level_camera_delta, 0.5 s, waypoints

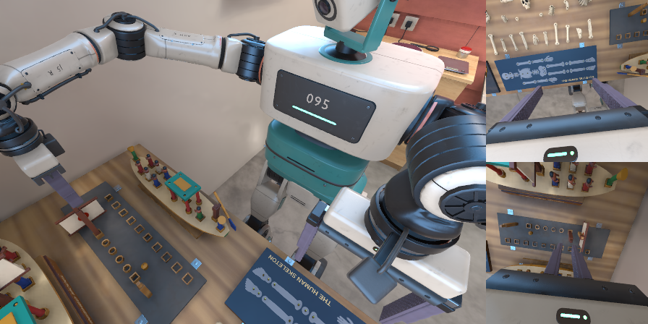R -387 453 309, 2 100 1, -77 1 63, 24. L 163 378 112, 0 100 0, -78 0 63, 128. Base. Camera 644, 2 72 69, 100 -3 0

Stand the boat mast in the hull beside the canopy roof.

R485516497500500502500 L501500500 B500500500
